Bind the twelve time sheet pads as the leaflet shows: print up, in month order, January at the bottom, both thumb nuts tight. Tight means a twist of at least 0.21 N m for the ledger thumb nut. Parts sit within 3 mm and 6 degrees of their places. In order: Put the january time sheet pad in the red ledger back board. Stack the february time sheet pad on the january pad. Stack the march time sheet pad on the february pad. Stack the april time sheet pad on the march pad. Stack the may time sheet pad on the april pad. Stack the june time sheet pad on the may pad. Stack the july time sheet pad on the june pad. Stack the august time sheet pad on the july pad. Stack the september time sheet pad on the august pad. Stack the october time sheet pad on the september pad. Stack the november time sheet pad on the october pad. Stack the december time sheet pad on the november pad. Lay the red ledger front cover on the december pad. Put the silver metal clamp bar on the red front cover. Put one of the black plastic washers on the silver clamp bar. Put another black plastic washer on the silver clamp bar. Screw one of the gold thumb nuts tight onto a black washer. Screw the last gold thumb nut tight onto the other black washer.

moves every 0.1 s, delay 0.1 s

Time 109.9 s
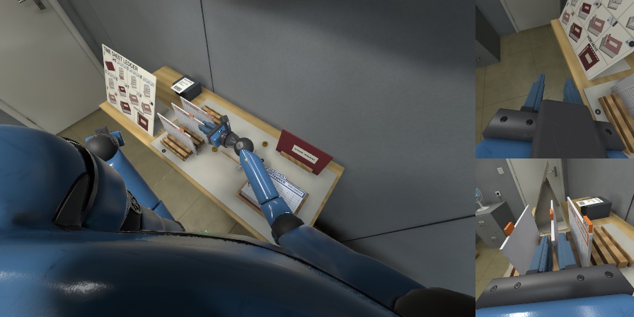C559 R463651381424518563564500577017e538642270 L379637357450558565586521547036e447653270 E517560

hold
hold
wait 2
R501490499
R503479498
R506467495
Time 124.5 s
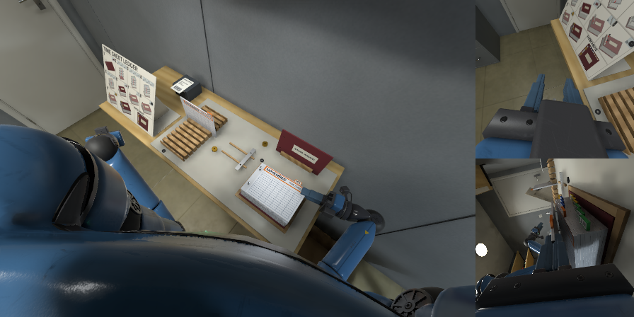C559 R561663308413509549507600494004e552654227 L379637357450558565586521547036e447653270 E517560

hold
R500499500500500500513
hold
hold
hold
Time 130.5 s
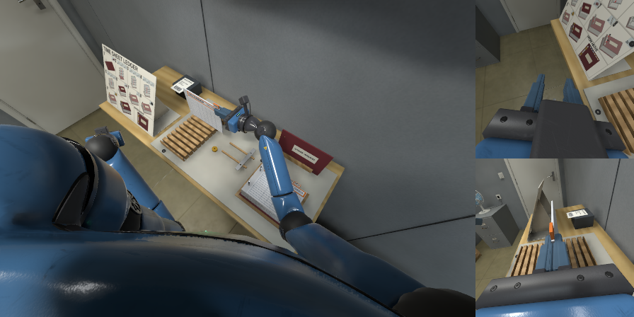C559 R483631382424518563564500577004e544642272 L379637357450558565586521547036e447653269 E517560

R552483458
R552483457
R548484460
R544487464499500502500
R539493467494500505500
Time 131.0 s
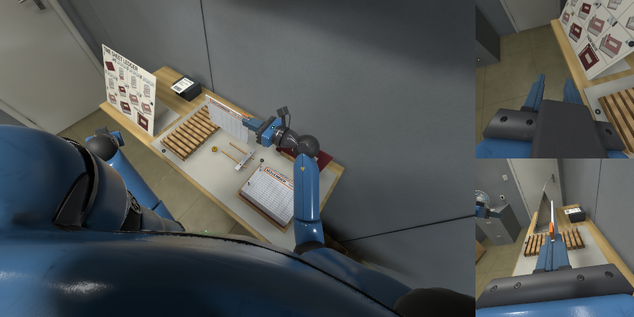C559 R510622360424518563564500577004e554650255 L379637357450558565586521547036e446653270 E517560

R536499468488501509500
R534505468480502514500
R532509467475503518500
R532511467472503520500
R533512467471503520500
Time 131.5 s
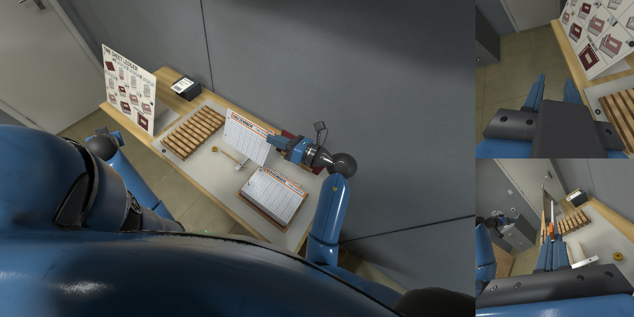C559 R529624341422521559562540567004e558653241 L379637357450558565586521547036e447653270 E517560

R533512466471503520500
R533512466471503520500
R533511466471503520500
R533511467472503520500
R531511468473503519500
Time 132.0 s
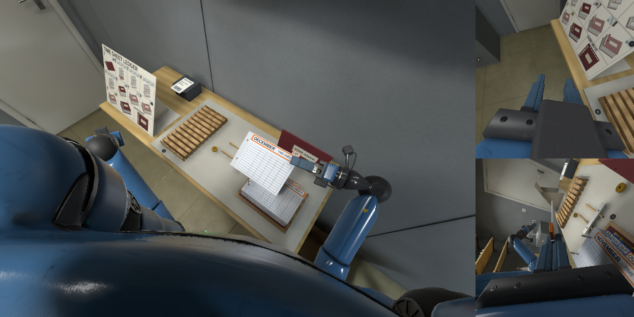C559 R548631322417521552540588528004e557654232 L379637357450558565586521547036e447653270 E517560

R529511471475503518500
R522516477480502514500
R515522484486501510500
R509526491492501507500
R505527496496500504500
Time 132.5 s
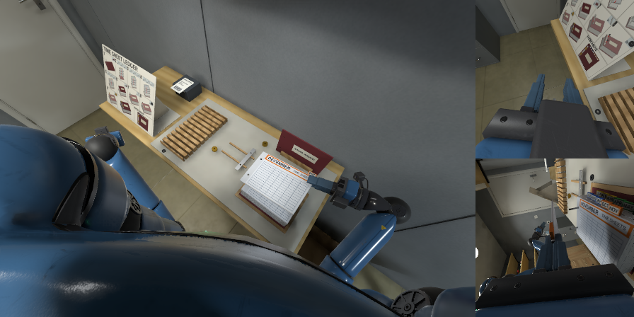C559 R560640309415518549516598491004e554654229 L379637357450558565586521547036e447653270 E517560

R502523498
R500518500
R500513500
R500510500
R500508500
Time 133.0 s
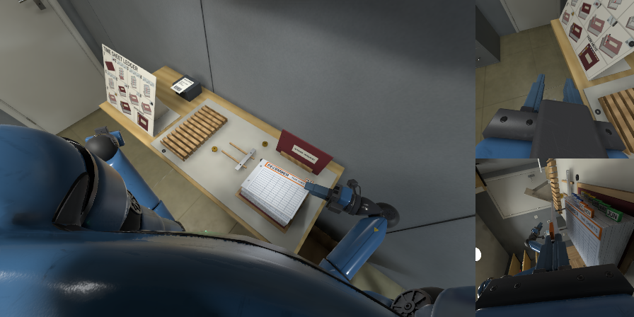C559 R560651309414517548514598489004e553654228 L379637357450558565586521547036e447653270 E517560

R500506500
R500503500
hold
hold
R500504499501500502500
